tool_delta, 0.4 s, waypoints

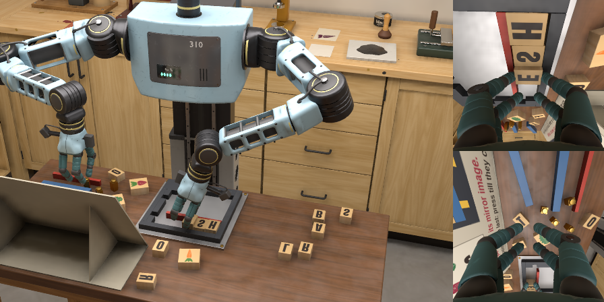R -377 866 1323, 0 100 0, 28 0 96, 15, tips 19 -16 131, 19 16 131, -19 16 131, -19 -16 131. L -106 943 1253, -30 95 8, -27 -1 -96, 35, tips 18 25 131, 19 -26 131, -19 -17 129, -19 17 129. Base. Camera 991, 0 51 86, 100 0 0

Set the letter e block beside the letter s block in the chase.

R500500500500500500499i500500500m500500500r500501500 L500500500500500500502t500502500i500498500m500497500r500503500 B500500500
